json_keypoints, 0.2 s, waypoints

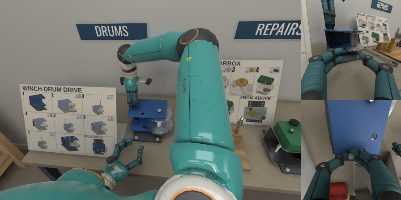R 565 -139 143, 0 0 -100, -98 18 0, 7, tips 0 -14 145, 12 6 146, -12 13 147. L 378 -125 74, 79 -61 0, -61 -79 0, 38, tips 0 28 145, 12 -27 147, -12 -27 146. Base. Camera -11 -182 648, 75 -4 -66, -10 -99 -6
{"right": {"points": [565.5, -138.8, 262.7, 578.2, -141.6, 142.7, 552.1, -136.8, 142.7], "thumb": [0.0, -13.9, 145.3], "index": [11.5, 6.4, 145.9], "middle": [-11.5, 13.1, 146.6]}, "left": {"points": [283.2, -51.7, 74.5, 360.8, -147.6, 74.0, 395.9, -102.0, 74.2], "thumb": [0.0, 27.6, 145.3], "index": [11.5, -27.1, 146.6], "middle": [-11.5, -26.9, 146.3]}, "base": [0.0, 0.0, 0.000]}

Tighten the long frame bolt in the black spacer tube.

{"right": {"points": [564.7, -137.4, 262.7, 571.3, -143.1, 142.6, 555.4, -130.9, 142.8], "thumb": [0.0, -3.1, 141.3], "index": [11.5, 1.1, 143.2], "middle": [-11.5, 3.7, 143.0]}, "left": {"points": [283.6, -51.1, 74.4, 361.0, -147.3, 73.9, 396.4, -101.2, 74.1], "thumb": [0.0, 28.7, 145.7], "index": [11.5, -27.4, 147.0], "middle": [-11.5, -27.2, 146.3]}, "base": [0.8, 0.1, 0.001]}
